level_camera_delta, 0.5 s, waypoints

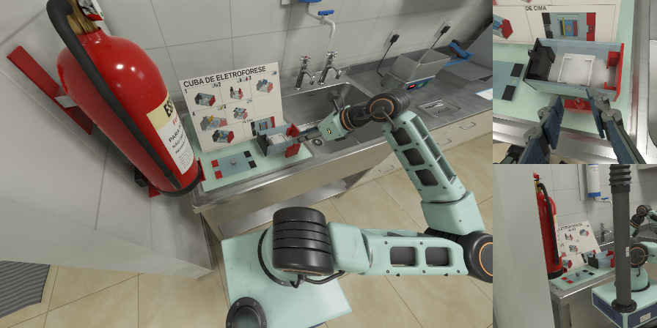R 212 453 457, -42 80 44, 72 0 70, 36. Base. Camera 582, 0 81 58, 100 0 0

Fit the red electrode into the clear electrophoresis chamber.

R493541510499500499500 B500500500
